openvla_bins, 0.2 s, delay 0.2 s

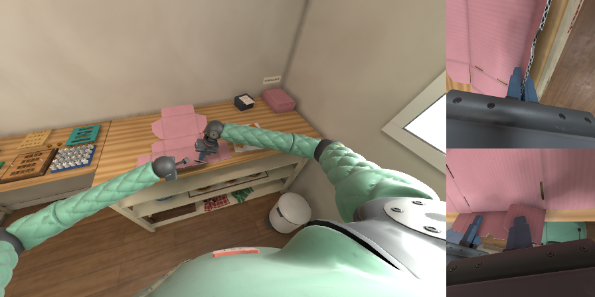R -121 53 809, -41 66 62, 88 11 46, 0. L -263 114 800, -12 19 97, 21 96 -17, 3. Base. Head -15 49. Camera 711, 0 -65 -76

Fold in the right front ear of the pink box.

133 116 124 128 128 128 0 128 128 128 128 128 128 0 128 128 128 128 128
